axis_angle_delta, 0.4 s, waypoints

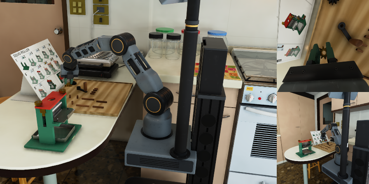R 607 -233 855, 29 -33 -90, -85 -51 -9, 21. Base. Camera -53 1248 1436, 15 -91 -38, -98 -18 2

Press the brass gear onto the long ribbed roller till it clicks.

position: -4.1 9.1 0.1; rotation: 0.90 0.31 -0.29 26.7; gripper: 0.0
base: 0.0 0.0 0.0
